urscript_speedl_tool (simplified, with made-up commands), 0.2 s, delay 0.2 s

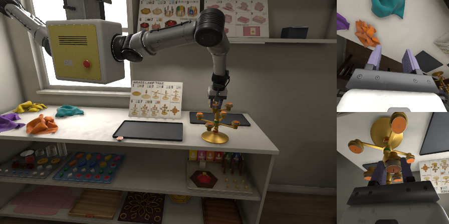R 269 327 1015, 1 97 26, -100 0 7, 37. L -737 188 1406, 0 100 0, 95 0 31, 52. Base. Camera 570, 0 35 94, 100 -1 0

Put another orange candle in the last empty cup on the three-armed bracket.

right: speedl(in_tool([0.001, 0.000, 0.005, 0.00, 0.00, 0.00]), a=5)
right: rq_move(166)
left: speedl(in_tool([0.000, 0.000, 0.000, 0.00, 0.00, 0.00]), a=5)
left: rq_move(113)
set_base([0.000, 0.000, 0.00])
